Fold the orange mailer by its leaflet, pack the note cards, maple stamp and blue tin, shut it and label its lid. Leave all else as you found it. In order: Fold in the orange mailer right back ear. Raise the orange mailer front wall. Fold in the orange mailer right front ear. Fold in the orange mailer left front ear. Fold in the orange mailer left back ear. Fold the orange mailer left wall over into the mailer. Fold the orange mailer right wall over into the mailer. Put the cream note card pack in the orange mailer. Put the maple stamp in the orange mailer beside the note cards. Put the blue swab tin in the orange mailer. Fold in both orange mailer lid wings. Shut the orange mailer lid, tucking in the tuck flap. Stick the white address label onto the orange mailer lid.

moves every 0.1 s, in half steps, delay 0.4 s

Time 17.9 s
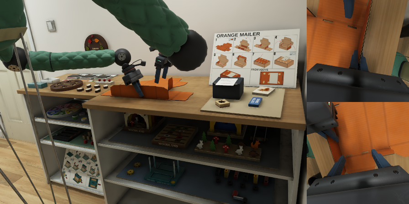C520 R499588564475596513545499590080e518533430 L474604556538591482456500410003e328541548

R507550517
R514530544
R516508557
R505496565
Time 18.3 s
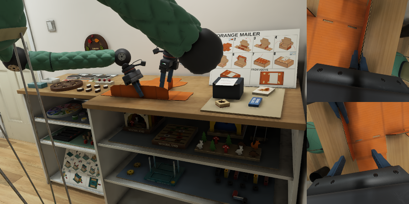C520 R504592546477597512544499590080e522533414 L474604556538591482456500410003e328541548

R488494568
R466494559
R446496544
R431498518
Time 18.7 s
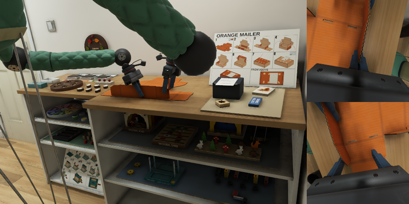C520 R507598556476597511544501590080e519533425 L474604556538591481456500410003e329541548

R433496492
R446496480
R464498481
R491500504499500498500
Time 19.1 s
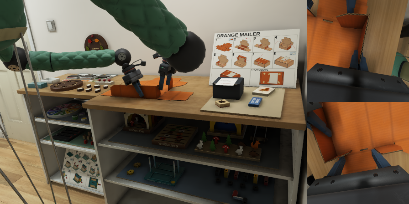C520 R498597567477597511544500590080e514535434 L474604556538591481456500410003e329541548

R509502530496500495500
R530504559496502491500
R544504579493502487500
R549502588495500486500
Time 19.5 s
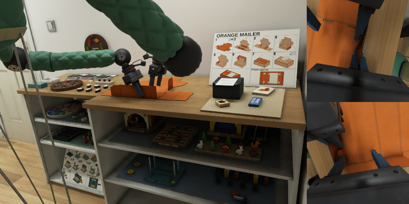C520 R489597564477597511544500590079e513537433 L474604556538591482455501410003e328541548

R550502587494500485500
R553502553493500483500
R551502515493500483500
R545502487494500482500
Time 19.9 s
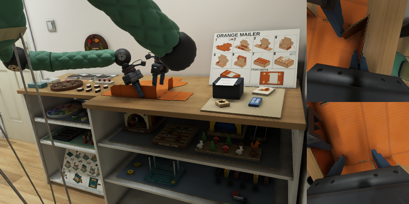C520 R496599578484598507544501590080e509532451 L474604556538591481455500410003e329541548

R530500476495500486500
R518500480497500492500
hold
hold
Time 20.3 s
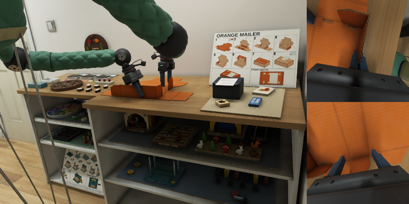C520 R508600587495600502544501590080e508526460 L474604556538591481455500410003e329541548

R498496501
hold
hold
R496498491
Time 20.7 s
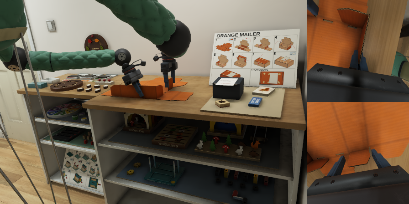C520 R511600585500600500544500590080e509526459 L474604556538591481456500410003e329541548

R494496482
R493496480501502502500
R491494484
R489490485
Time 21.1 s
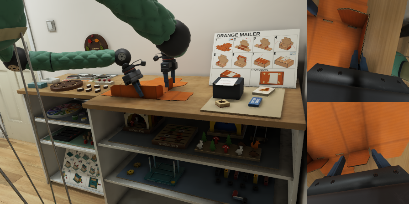C520 R511600585500600500544500590080e509526458 L474604556538591481455500410003e329541548

R492486486497500500500
R490480480
R487476475
R484476467495500504500
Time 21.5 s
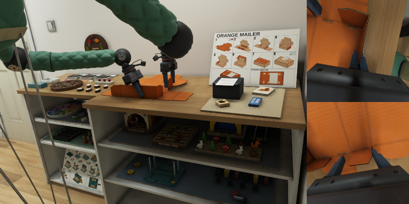C520 R510599582500600501545499589081e511527455 L474604556537591481455500411003e329541548

R480478462
R477482455
R475488452494500502500
R476498453
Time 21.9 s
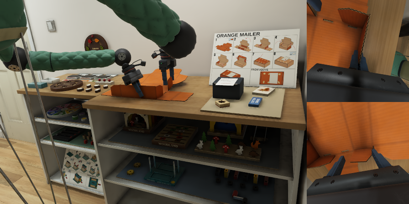C520 R509594579501600501545498589082e514527451 L474604555537591480454499411003e329541548

R477506458
R479512461e502506489
R483516466495500504487
R484520474498500501500
